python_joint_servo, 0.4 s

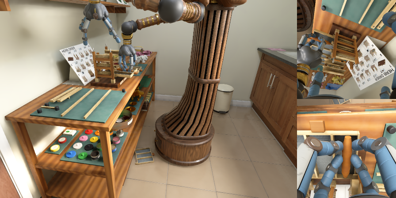R joints 1 75 -87 96 74 -95 63, 534 208 934, 3 -2 -100, 86 52 2, 26, tips 0 -22 178, 25 2 179, 1 24 178, -23 -1 177. L joints 66 90 -71 97 103 -98 -91, 674 406 1181, 5 -25 -97, 56 81 -18, 180, tips 0 100 179, 146 0 157, 0 -99 179, -145 0 158. Torso joints 335. Base. Camera 426 1475 1302, -3 -90 -44, -100 4 0
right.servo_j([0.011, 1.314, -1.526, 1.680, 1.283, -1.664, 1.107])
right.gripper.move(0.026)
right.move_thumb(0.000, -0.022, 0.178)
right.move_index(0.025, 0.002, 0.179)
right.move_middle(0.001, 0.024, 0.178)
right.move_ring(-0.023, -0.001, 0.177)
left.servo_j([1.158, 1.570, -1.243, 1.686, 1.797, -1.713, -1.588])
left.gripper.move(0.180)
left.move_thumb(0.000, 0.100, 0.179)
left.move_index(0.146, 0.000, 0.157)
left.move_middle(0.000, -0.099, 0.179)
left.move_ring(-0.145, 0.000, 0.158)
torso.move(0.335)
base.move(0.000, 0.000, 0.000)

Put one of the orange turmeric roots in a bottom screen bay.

right.servo_j([0.029, 1.304, -1.530, 1.638, 1.257, -1.640, 1.055])
right.gripper.move(0.012)
right.move_thumb(0.000, -0.018, 0.176)
right.move_index(0.012, -0.003, 0.172)
right.move_middle(-0.005, 0.014, 0.173)
right.move_ring(-0.014, 0.006, 0.173)
left.servo_j([1.160, 1.569, -1.242, 1.686, 1.798, -1.713, -1.589])
left.move_middle(0.000, -0.100, 0.179)
left.move_ring(-0.146, 0.000, 0.158)
